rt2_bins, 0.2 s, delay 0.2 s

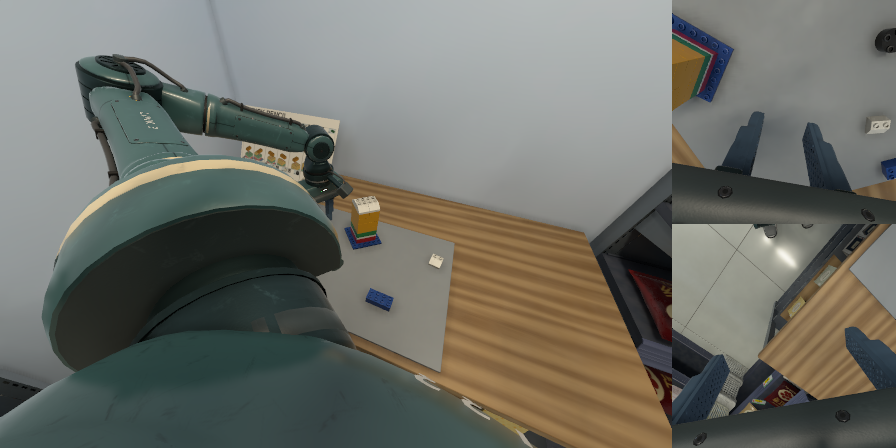R 346 -103 388, 0 0 -100, 0 100 0, 110. L 269 499 149, 0 0 -100, -100 -4 0, 38. Base. Head 60 43. Camera 70 71 573, 36 63 -69, 87 -50 0

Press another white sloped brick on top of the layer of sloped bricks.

0 128 128 128 128 128 128 0 96 131 112 129 129 145 167 128 128 128 128 128
